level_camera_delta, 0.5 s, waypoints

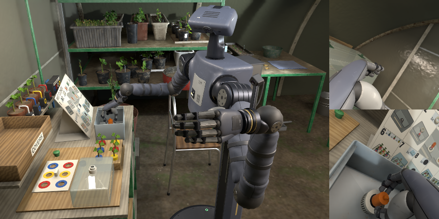R -315 756 1422, 1 100 1, -100 1 6, 31, tips 15 23 124, 24 70 125, 6 70 126, -10 40 60, -22 41 54. L 48 298 577, -96 13 23, 27 36 89, 96, tips 15 12 123, 21 -106 124, 4 -106 125, -13 -107 122, -28 -104 102. Base. Camera 828, 0 43 90, 100 0 0

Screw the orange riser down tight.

R500498500499393500499t500501500i500500500m500500500r500500505l501499505 L499500500 B500500500
